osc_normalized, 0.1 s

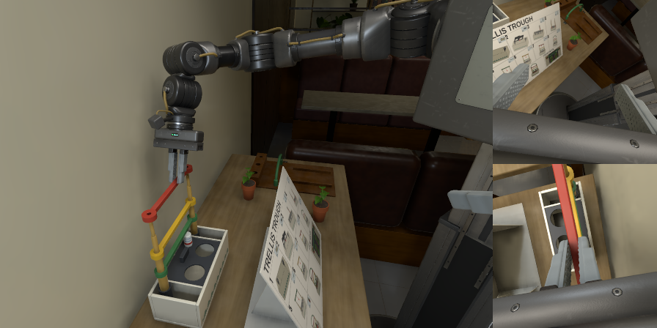R 592 -468 326, 29 29 -91, 71 -70 0, 11. L 359 52 516, -36 -76 -54, -93 26 25, 110. Camera 768 120 695, -48 -73 -49, -84 54 0

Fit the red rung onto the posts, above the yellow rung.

[-0.001, -0.002, -0.018, 0.000, 0.000, 0.000, 1.00, 0.000, 0.000, 0.000, 0.000, 0.000, 0.000, -1.00]
